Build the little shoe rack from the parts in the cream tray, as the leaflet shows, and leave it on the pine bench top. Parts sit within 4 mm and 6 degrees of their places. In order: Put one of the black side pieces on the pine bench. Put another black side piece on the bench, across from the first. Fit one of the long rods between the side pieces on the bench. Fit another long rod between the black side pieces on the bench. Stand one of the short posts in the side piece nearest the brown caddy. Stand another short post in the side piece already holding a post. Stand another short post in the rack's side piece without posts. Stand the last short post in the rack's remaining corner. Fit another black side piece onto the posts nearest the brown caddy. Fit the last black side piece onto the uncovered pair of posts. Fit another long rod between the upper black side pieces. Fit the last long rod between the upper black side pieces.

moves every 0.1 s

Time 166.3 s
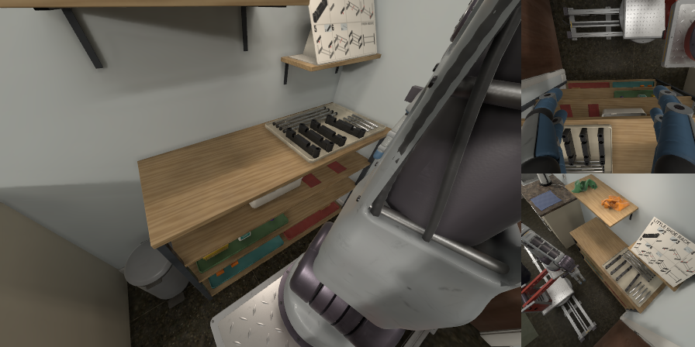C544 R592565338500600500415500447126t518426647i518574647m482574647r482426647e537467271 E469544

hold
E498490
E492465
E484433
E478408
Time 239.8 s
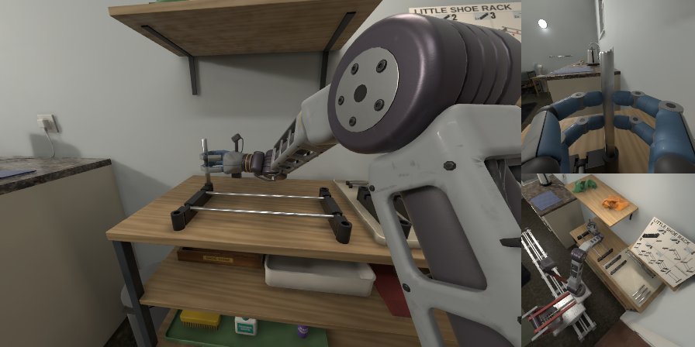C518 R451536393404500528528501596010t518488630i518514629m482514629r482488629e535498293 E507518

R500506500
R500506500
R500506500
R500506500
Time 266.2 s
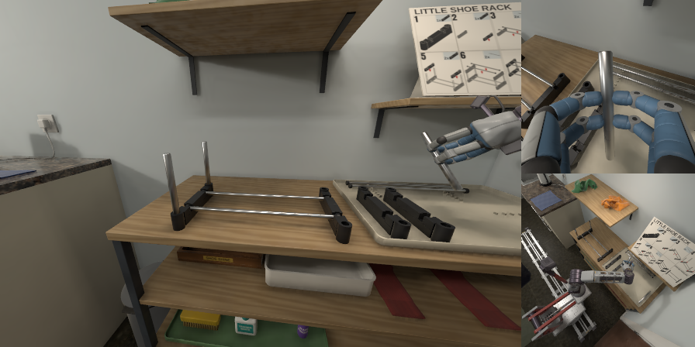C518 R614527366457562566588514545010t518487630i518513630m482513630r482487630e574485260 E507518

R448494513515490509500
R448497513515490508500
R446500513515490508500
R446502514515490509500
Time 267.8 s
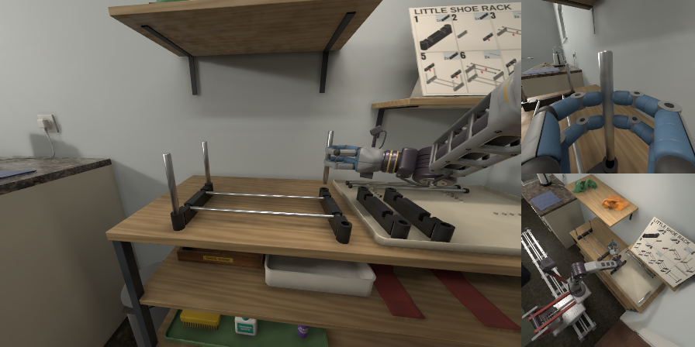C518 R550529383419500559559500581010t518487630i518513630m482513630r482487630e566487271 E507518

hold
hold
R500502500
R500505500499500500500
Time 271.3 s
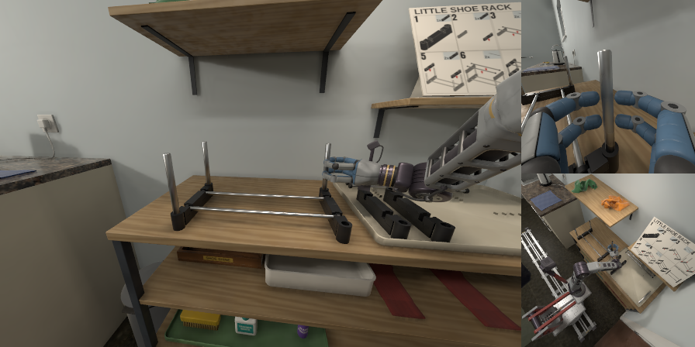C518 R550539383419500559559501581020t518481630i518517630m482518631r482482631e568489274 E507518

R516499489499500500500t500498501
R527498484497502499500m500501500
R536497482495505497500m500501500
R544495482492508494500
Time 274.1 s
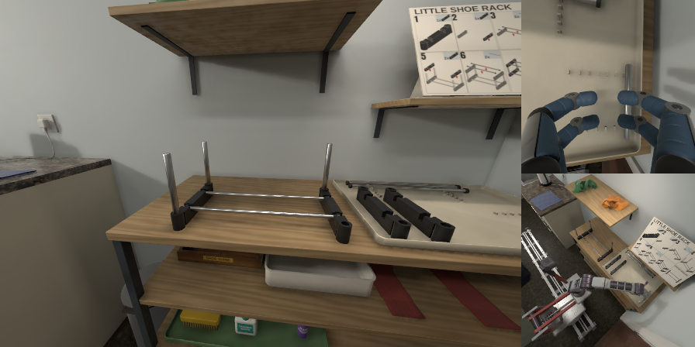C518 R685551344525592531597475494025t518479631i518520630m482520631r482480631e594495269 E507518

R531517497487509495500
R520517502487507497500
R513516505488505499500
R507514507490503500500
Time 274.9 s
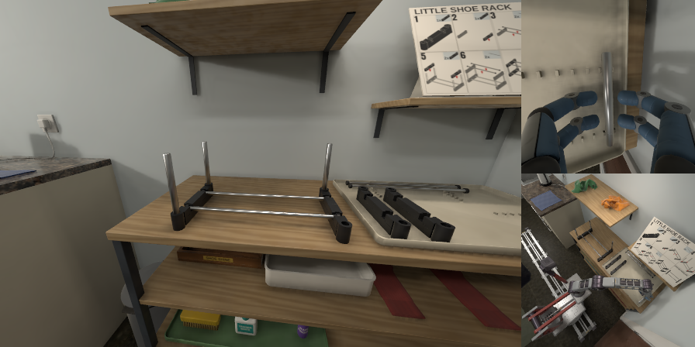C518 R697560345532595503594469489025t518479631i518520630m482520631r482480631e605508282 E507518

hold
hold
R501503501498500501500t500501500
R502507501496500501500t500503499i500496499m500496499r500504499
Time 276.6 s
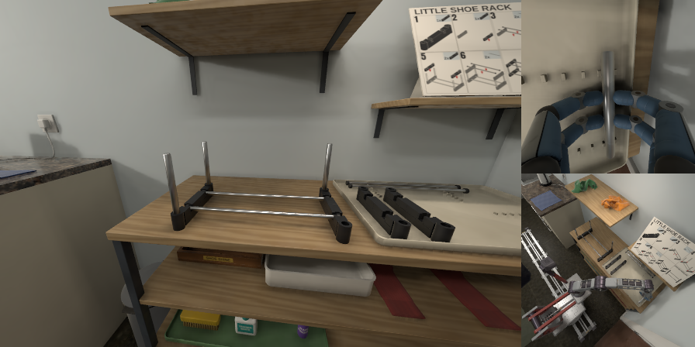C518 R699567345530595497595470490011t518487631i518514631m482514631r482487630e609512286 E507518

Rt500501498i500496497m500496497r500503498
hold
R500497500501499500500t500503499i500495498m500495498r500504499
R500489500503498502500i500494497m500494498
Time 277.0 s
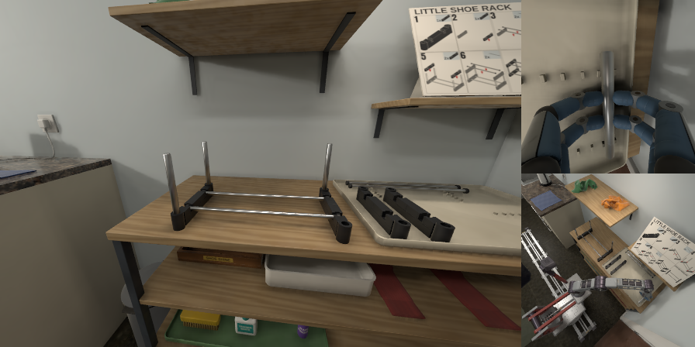C518 R699567345530596498595470490011t518487630i518514630m482514630r482487630e609512286 E507518

R496479499506496504500t500503499i500493497r500506498
R490473498509493506500t500504498m500493497r500507497
R478472497511492507500t500505497i500492496r500508495
R463474496513491508500m500492496r500509495
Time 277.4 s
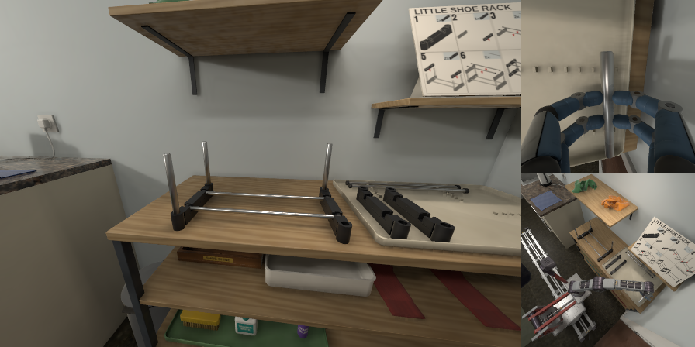C518 R694558345522597510597478495010t518487630i518513630m482513630r482487630e607508281 E507518

R453476495514490508500t500506497i500491495m500491495
R449476494514490508500i500490494m500490494r500510494
R449478495513490509500
R449478495513490509500
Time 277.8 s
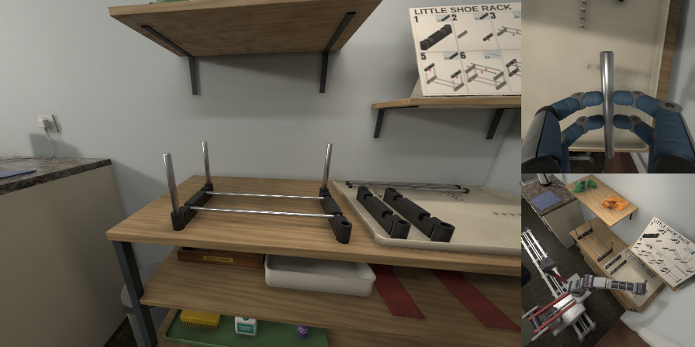C518 R674548343509595530599489506010t518487630i518513630m482513630r482487630e594495268 E507518

R450479495514490509500
R449478495514490509500
R449478496513490510500
R449478496513490510500
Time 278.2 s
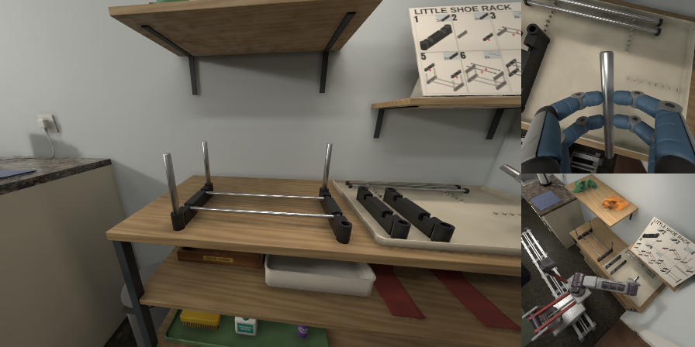C518 R653539341492588548598499518010t518487630i518513630m482513630r482487630e581487258 E507518

R450479496513490509500
R450479495514490509500
R449481495514489509500
R448483494514490509500
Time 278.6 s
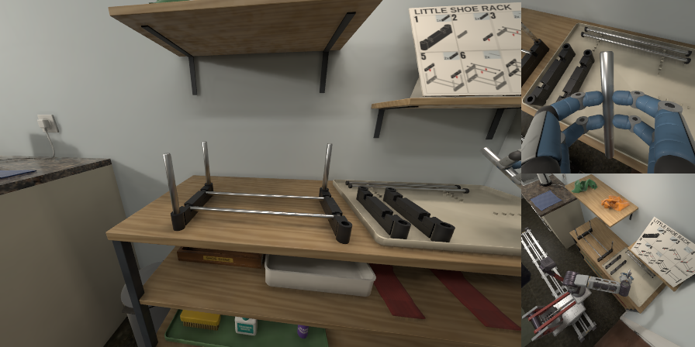C518 R632531340475575561595506532010t518487630i518513630m482513630r482487630e570483250 E507518

R447486495513490509500
R447488494513490509500
R446491494513489509500
R445493493514489509500
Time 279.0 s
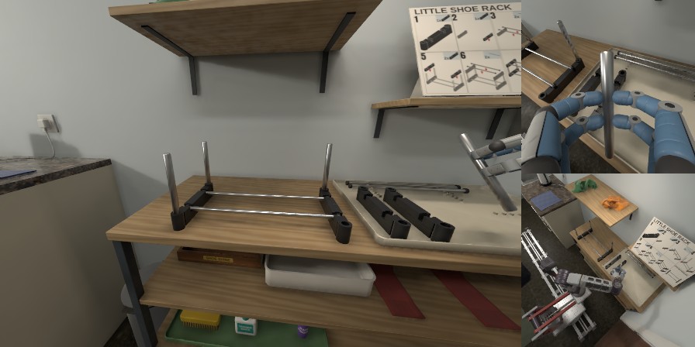C518 R610526337458559569588509546010t518487630i518513630m482513630r482487630e559481243 E507518

R445497494514489510500
R445499493514489509500
R445502492513490509500
R445503492513490509500i500490495r500511494
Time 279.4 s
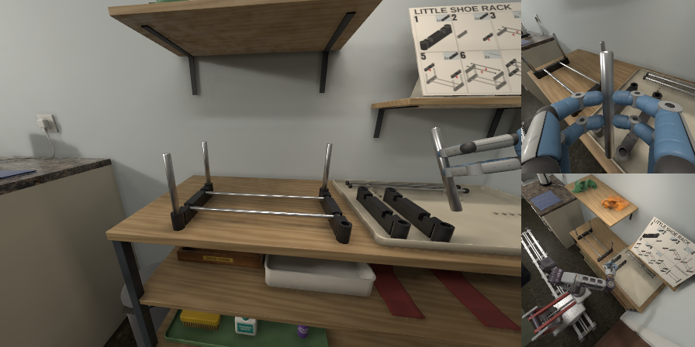C518 R588524334442539571579509560010t518487630i518513630m482513630r482487630e550480237 E507518

R445504492513490509500
R446504493513490508500
R447504493512490508500
R451505494511490508500
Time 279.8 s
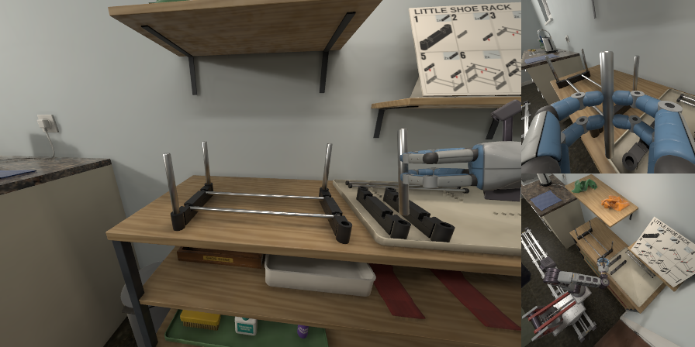C518 R566525331429519568570506572010t518487630i518513630m482513630r482487630e544481231 E507518

R456505497511491507500
R462507502510493506500
R469508507508494505500
R477509510506495504500
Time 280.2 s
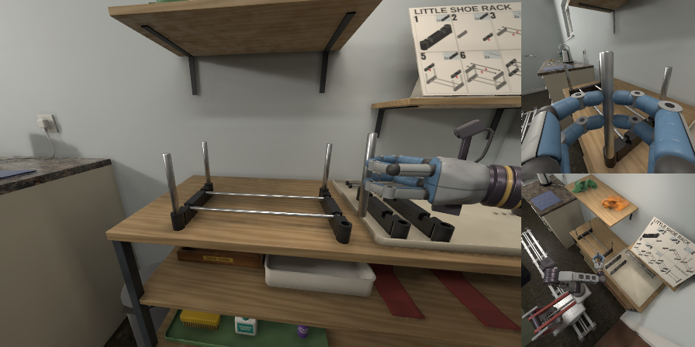C518 R550528331421504561561502579010t518487630i518513630m482513630r482487630e545481230 E507518

R485507510
R493504505501499501500
hold
hold
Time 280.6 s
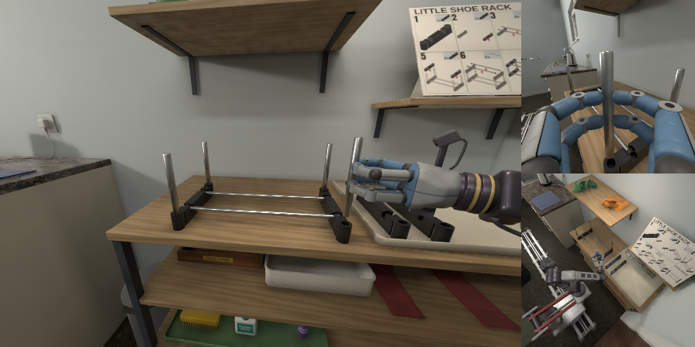C518 R546529333420500559559501580010t518487630i518513630m482513630r482487630e547480233 E507518

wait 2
R501502500
R501504500
R500506500m500490495r500511493
R500505500
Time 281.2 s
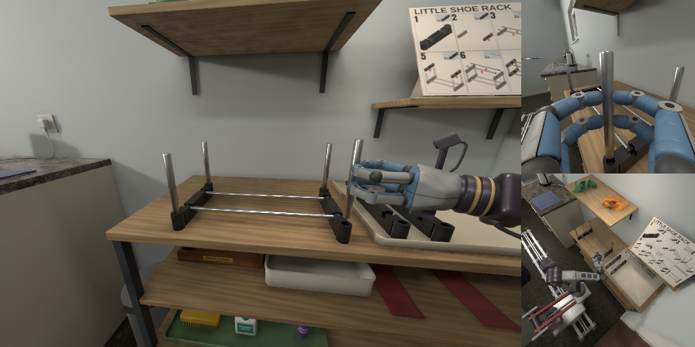C518 R546531333420500559559501580010t518487630i518513630m482513630r482487630e548480233 E507518

R500505500
R501505500
R500506500
R500506500
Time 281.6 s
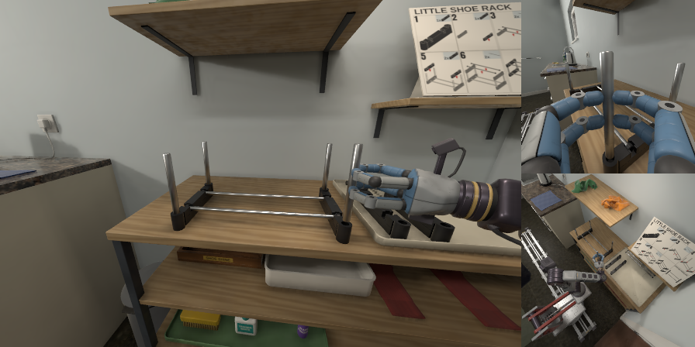C518 R546533333420500559559501580010t518487630i518513630m482514630r482487630e549480235 E507518

R500506500
R500506500
R500506500
R500506500
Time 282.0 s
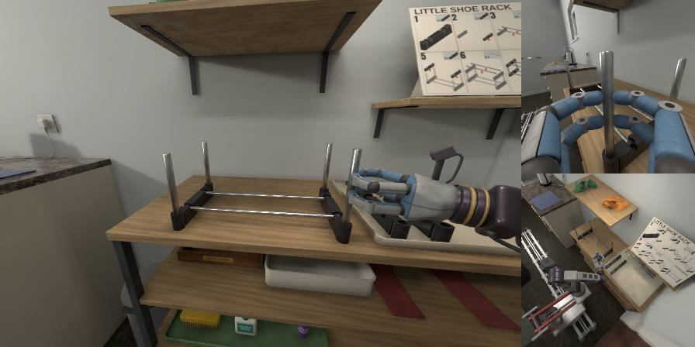C518 R546535333420500559559501580010t518487630i518513630m482514630r482487630e550480236 E507518

R500506500
R500506500
R500506500
R500506500
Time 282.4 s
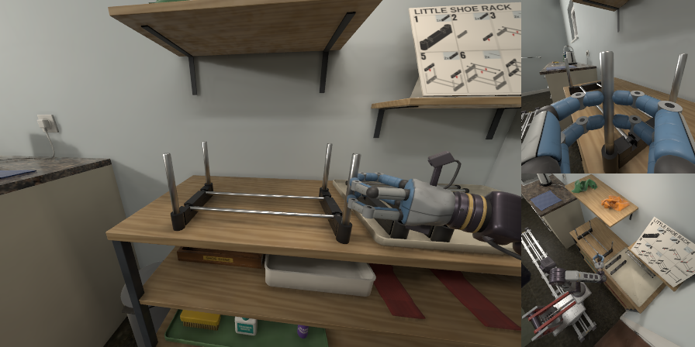C518 R546538333420500559559501580010t518487630i518513631m482514630r482487630e551480237 E507518

R500506500
R500506500
R500506500
R500500500
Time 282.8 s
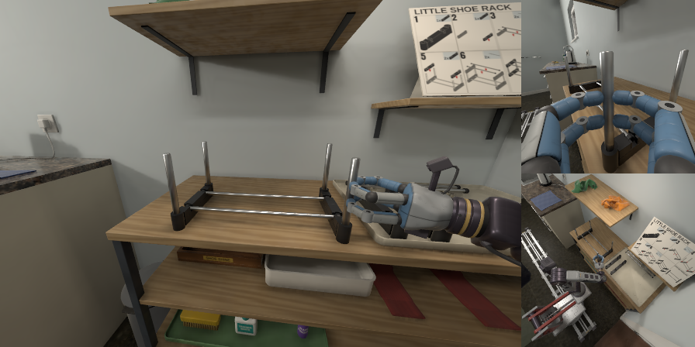C518 R546540333420500559559501580010t518487630i518513630m482514630r482487630e552480239 E507518

hold
hold
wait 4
Rt500503499i500495498m500495498r500505497
R500501500t500499500i500499500m500499500r500501500
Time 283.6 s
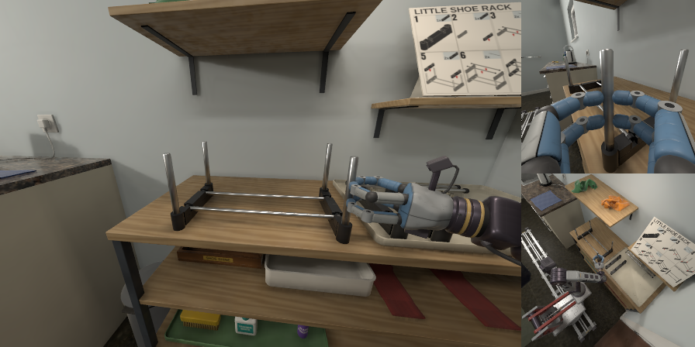C518 R546539333420500559559501580010t518487630i518513631m482514630r482487630e552480239 E507518

Ri500501500m500501500r500499500
hold
Rt500498500i500502500m500502500r500498500
Rt500495500i500505500m500505500r500495500
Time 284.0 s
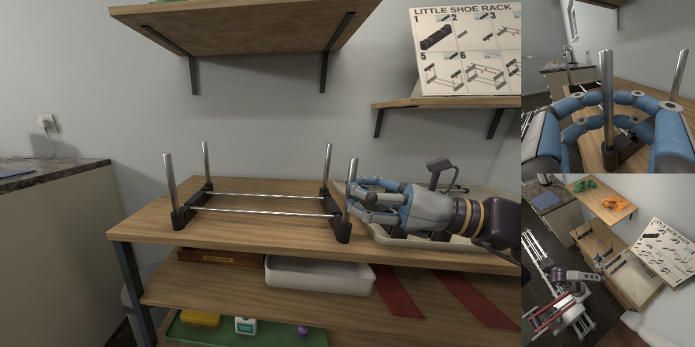C518 R546540333420500559559501580012t518486630i518514631m482514631r482486630e552480239 E507518

Rt500492500i500508500m500508500r500492500
R501500499t500491500i500510500m500510500r500490500
R508500494i500507500m500507500
R516499489
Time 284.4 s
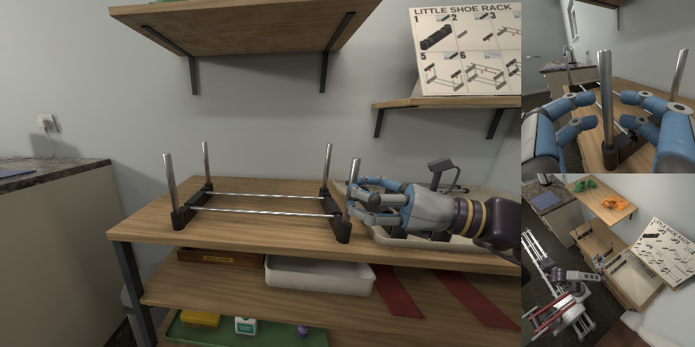C518 R547540332420500559559501580031t518476630i518523631m482524631r482477630e552480239 E507518

R521496490497503499500
R522495495493507497500t500499500
R519492502489511495500
R516492508486513494500
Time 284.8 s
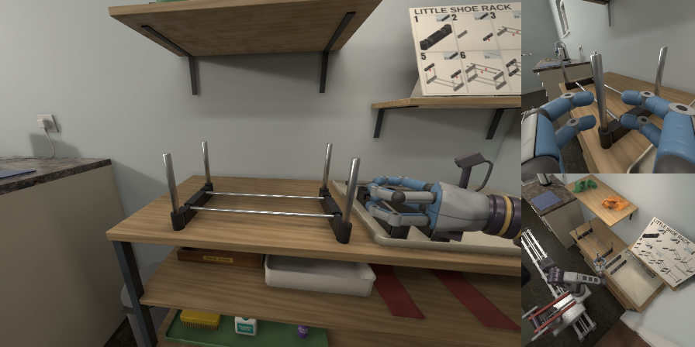C518 R556538330425508566566505575034t518475630i518525631m482525631r482475630e548480234 E507518

R513491511485513494500
R513491512485513494500
R513492512486514493500
R513493512486514493500
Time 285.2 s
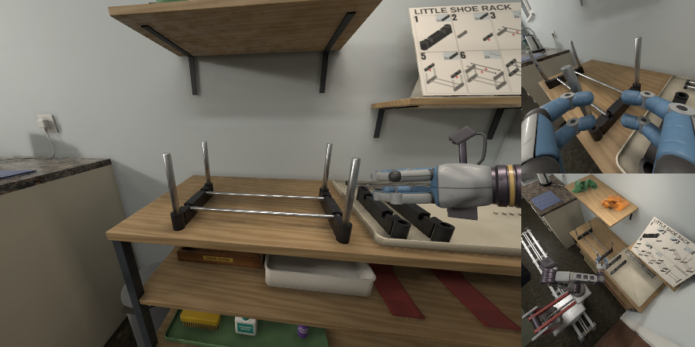C518 R561535335439529574579512560034t518475630i518525631m482525631r482475630e540481226 E507518

R512496512485514493500
R512498512485513494500
R512501512485514494500
R512504512486514493500
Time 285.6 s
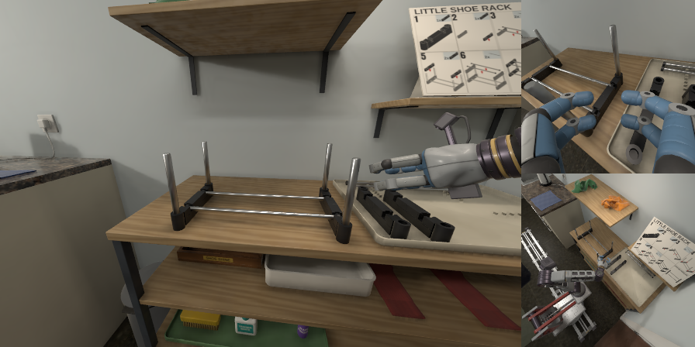C518 R567535340457549576590516541034t518475630i518525631m482525631r482475630e538482221 E507518

R511506511486514493500
R512508511486513494500
R512509512485513494500
R511510513485514493500
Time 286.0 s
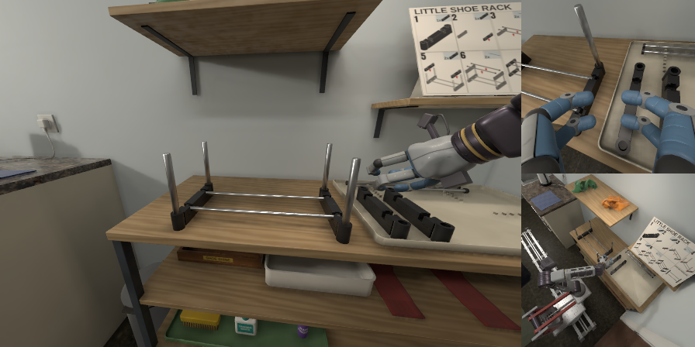C518 R572539345475567570597513521034t518475630i518525631m482525631r482475630e541482221 E507518

R511509513485514493500
R511509512486513494500
R511509511487513494500
R510510511488512494500
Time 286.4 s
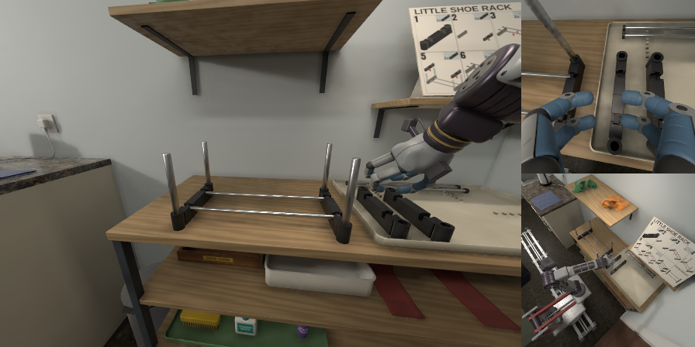C518 R577543349494581559600506501034t518475630i518525631m482525631r482475630e546481226 E507518

R509515512489510495500
R507520513491508497500
R505523512495505498500
R503521510
